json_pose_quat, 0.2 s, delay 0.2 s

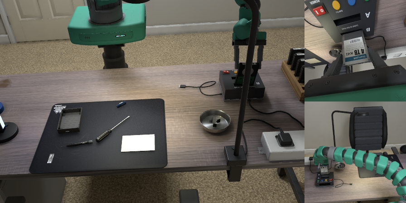R 564 575 146, 50 -5 -86, 2 100 -5, 69. Camera 1578 265 804, -78 -4 -62, 0 100 -6
{"arm": {"position": [0.564, 0.575, 0.146], "rotation": [0.261, 0.002, 0.965, -0.028], "gripper": 0.069}}

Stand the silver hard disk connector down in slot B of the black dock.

{"arm": {"position": [0.563, 0.574, 0.139], "rotation": [0.278, -0.002, 0.960, -0.023], "gripper": 0.059}}
